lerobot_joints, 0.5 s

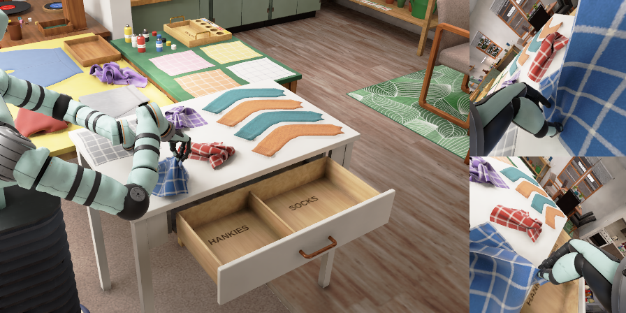R joints 54 33 -40 102 64 -110 88, 557 -109 971, -1 0 -100, 100 3 -1, 0, tips 13 34 104, 18 42 105, 4 41 105. L joints 55 22 -61 94 55 -117 128, 510 39 863, 0 0 -100, -94 -33 0, 21, tips 12 -16 105, 13 -62 105, 5 -36 63. Torso joints 288. Base. Camera -6 -1325 1853, 45 71 -55, 85 -52 2
{"right_j1.pos": 53.5, "right_j2.pos": 33.4, "right_j3.pos": -39.5, "right_j4.pos": 102.2, "right_j5.pos": 64.4, "right_j6.pos": -109.5, "right_j7.pos": 88.2, "right_grip.pos": 0, "right_thumb_x.pos": 13.0, "right_thumb_y.pos": 33.7, "right_thumb_z.pos": 104.4, "right_index_x.pos": 18.0, "right_index_y.pos": 41.6, "right_index_z.pos": 105.3, "right_middle_x.pos": 4.4, "right_middle_y.pos": 40.6, "right_middle_z.pos": 105.1, "left_j1.pos": 54.6, "left_j2.pos": 22.2, "left_j3.pos": -61.4, "left_j4.pos": 93.9, "left_j5.pos": 55.3, "left_j6.pos": -116.6, "left_j7.pos": 128.2, "left_grip.pos": 26, "left_thumb_x.pos": 12.5, "left_thumb_y.pos": -16.2, "left_thumb_z.pos": 104.6, "left_index_x.pos": 12.7, "left_index_y.pos": -62.5, "left_index_z.pos": 105.4, "left_middle_x.pos": 5.3, "left_middle_y.pos": -36.5, "left_middle_z.pos": 62.7, "t1.pos": 287.8, "forward.pos": 0.0, "left.pos": 0.0, "turn_left.pos": 0.0}

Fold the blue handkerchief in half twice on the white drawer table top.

{"right_j1.pos": 53.6, "right_j2.pos": 33.4, "right_j3.pos": -39.5, "right_j4.pos": 102.1, "right_j5.pos": 64.4, "right_j6.pos": -109.5, "right_j7.pos": 88.2, "right_grip.pos": 0, "right_thumb_x.pos": 17.5, "right_thumb_y.pos": 65.6, "right_thumb_z.pos": 86.4, "right_index_x.pos": 14.5, "right_index_y.pos": 19.8, "right_index_z.pos": 93.4, "right_middle_x.pos": 4.1, "right_middle_y.pos": 30.4, "right_middle_z.pos": 98.9, "left_j1.pos": 54.5, "left_j2.pos": 22.1, "left_j3.pos": -61.6, "left_j4.pos": 93.6, "left_j5.pos": 55.0, "left_j6.pos": -116.2, "left_j7.pos": 128.1, "left_grip.pos": 10, "left_thumb_x.pos": 12.3, "left_thumb_y.pos": -24.8, "left_thumb_z.pos": 104.7, "left_index_x.pos": 12.5, "left_index_y.pos": -52.4, "left_index_z.pos": 105.6, "left_middle_x.pos": 5.2, "left_middle_y.pos": -36.5, "left_middle_z.pos": 63.0, "t1.pos": 287.6, "forward.pos": 0.0, "left.pos": 0.1, "turn_left.pos": 0.0}
